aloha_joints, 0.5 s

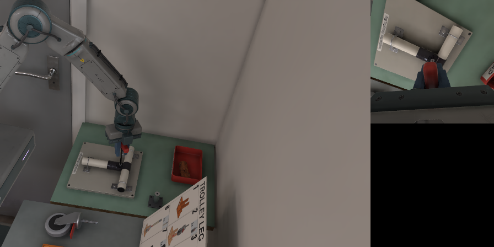R joints -39 29 -20 112 15 42 67, 488 182 103, -1 0 -100, 84 55 0, 17. Torso joints 499. Base. Camera 622 -706 1041, 5 76 -65, 98 10 19
[-0.684, 0.509, -0.356, 1.952, 0.265, 0.731, 1.164, 0.16, 0.499, 0.000, 0.000, 0.000]

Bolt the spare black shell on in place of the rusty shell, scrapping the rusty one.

[-0.785, 0.541, -0.488, 1.946, 0.366, 0.746, 1.633, 0.00, 0.499, 0.000, 0.000, 0.000]
